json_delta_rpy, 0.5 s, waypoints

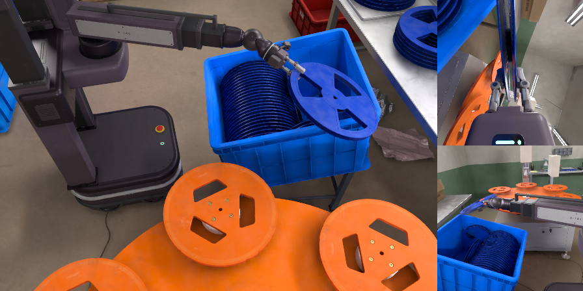R 704 -372 930, 65 -71 -27, 36 -3 93, 17. Camera 242 -1259 1809, 12 59 -80, 98 -21 -1

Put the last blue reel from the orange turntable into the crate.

{"arm": {"position": {"x": 6.8, "y": 120.4, "z": -15.0}, "rotation": {"roll": 4.4, "pitch": 3.1, "yaw": 9.8}, "grip": 0.00}}
